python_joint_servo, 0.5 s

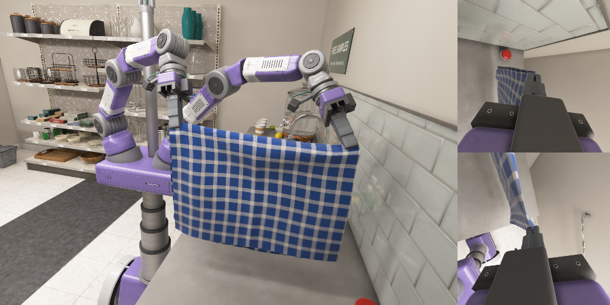R joints -61 55 3 43 -29 75 -26, 404 315 429, 46 23 -86, 89 -6 46, 3. L joints 34 27 -44 45 39 58 15, 402 736 427, 58 41 -71, 80 -14 58, 2. Torso joints 335. Camera 990 581 584, -92 -19 -34, -22 97 5
right.servo_j([-1.072, 0.963, 0.044, 0.748, -0.513, 1.305, -0.457])
right.gripper.move(0.003)
left.servo_j([0.591, 0.468, -0.767, 0.784, 0.687, 1.018, 0.261])
left.gripper.move(0.002)
torso.move(0.335)

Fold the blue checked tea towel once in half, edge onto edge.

right.servo_j([-1.126, 0.898, 0.042, 0.834, -0.517, 1.310, -0.397])
right.gripper.move(0.001)
left.servo_j([0.603, 0.335, -0.762, 0.938, 0.673, 1.011, 0.155])
left.gripper.move(0.001)
